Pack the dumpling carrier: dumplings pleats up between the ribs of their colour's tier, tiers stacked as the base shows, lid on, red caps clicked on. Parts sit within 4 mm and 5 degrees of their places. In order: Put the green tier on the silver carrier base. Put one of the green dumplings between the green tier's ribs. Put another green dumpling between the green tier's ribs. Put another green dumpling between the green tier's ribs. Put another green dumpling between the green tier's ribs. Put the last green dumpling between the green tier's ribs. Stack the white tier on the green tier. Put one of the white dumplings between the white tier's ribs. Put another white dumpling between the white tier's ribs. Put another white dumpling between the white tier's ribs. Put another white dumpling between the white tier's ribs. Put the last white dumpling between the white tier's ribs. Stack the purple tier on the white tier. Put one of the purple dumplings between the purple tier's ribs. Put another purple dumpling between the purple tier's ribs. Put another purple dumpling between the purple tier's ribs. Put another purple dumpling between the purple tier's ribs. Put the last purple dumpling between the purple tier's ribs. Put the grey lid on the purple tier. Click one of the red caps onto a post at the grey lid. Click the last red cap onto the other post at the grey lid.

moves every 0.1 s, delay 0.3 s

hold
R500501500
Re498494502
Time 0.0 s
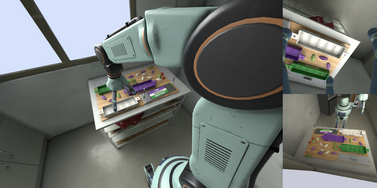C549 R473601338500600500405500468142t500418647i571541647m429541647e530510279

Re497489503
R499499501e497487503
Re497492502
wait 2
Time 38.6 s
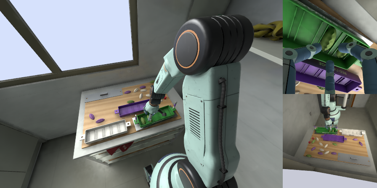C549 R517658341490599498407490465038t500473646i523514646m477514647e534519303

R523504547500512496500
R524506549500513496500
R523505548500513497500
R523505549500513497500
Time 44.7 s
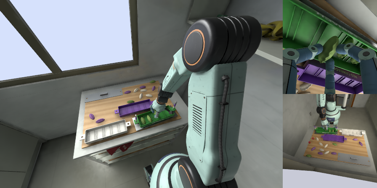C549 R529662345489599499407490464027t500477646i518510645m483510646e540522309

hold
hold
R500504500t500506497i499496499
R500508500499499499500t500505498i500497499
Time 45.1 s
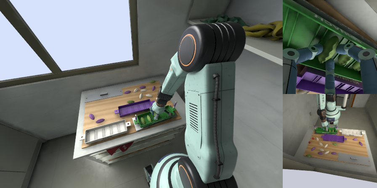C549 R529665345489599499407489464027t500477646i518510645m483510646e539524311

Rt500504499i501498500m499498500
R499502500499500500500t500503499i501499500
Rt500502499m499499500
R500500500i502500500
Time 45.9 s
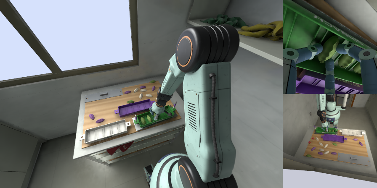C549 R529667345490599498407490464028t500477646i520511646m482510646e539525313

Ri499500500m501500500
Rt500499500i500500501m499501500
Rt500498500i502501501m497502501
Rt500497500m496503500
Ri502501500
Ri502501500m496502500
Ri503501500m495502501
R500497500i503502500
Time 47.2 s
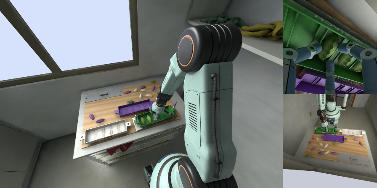C549 R529666345489599498407489464036t500474646i522513646m477513646e539524311

R500495500
hold
hold
hold
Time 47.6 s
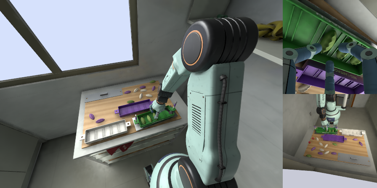C549 R529660345490599498407490464036t500474646i523513647m477513647e540520306

R498494501500501500500t500498500i501501500m499501500
R496489503500504499500
R492490506499508499500
R488494509498513499500
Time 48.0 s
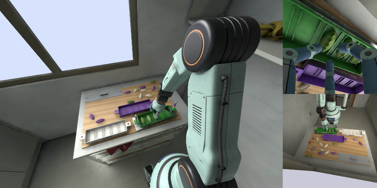C549 R529659345490599498407490464036t500474646i522513647m478513647e540520306

R485498512498516499500
R483502514499518499500
R482503514498519499500
R482502514498519499500
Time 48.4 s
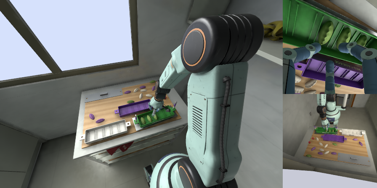C549 R524655349491600498402491481039t500472646i523514647m477514647e538520305

R483502514499519498500
R482502513499519498500
R482502513499519499500
R482503514499520499500
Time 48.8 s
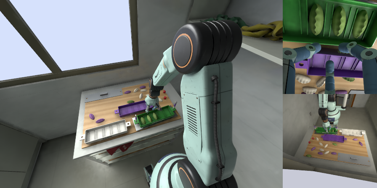C549 R517656354492600498401493507039t500472646i523514647m477514647e535522308

R483503514499520499500
R482502514499519499500
R482502514499519499500
R483502513499519499500
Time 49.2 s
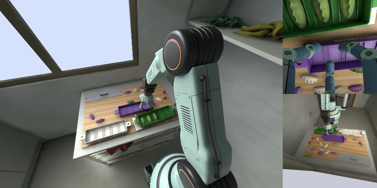C549 R508658361494600498408496539039t500472646i523514647m477514647e529527312

R483502513499520499500
R482502514500519499500
R482503514500519498500
R482502514499519498500
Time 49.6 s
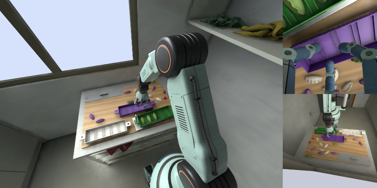C549 R501658367495600498423498564039t500472646i523514647m477514647e525531315

R482502513499519499500
R483502513500519499500
R483503514500519499500
R482503514500519499500
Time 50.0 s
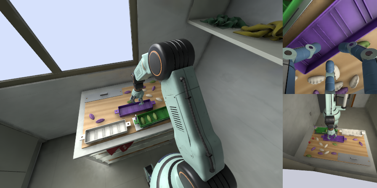C549 R493659373497600497444501583039t500472646i523514647m477514647e521536318

R482502514500519499500
R483502513500519498500
R484502512500518498500
R485502511500516499500
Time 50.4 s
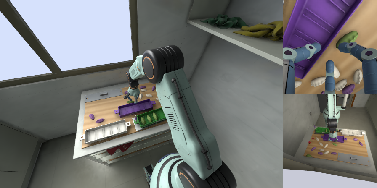C549 R485660379499600498471502596039t500472646i523514647m477514647e516542321

R489502509500512500500
R493501506500508500500
hold
hold
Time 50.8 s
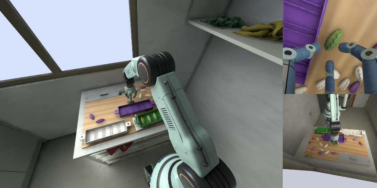C549 R479661384500600497494503600039t500472646i523514647m477514647e513548324

hold
R500504499502499500500t500505500i496497500m505497500
R499508498503499500500
R499513499i496497500m505497500
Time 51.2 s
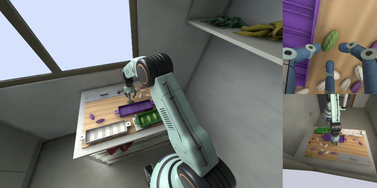C549 R479661385500600497497503600039t500472646i523514647m477514647e512549324

R500515500501500500500t500502500i498499499m501499499
R500514500t500502499i497498498m504498498
R500511500t500503500i498499500m501499500
Rt500501499i498499499m503498499
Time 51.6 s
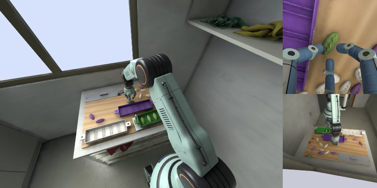C549 R478666384500600500497500600028t500477646i519511647m481511647e511550325

hold
Rt500503501i497499501m503498501
Rt500503501m503499501
Ri498499501m503499501
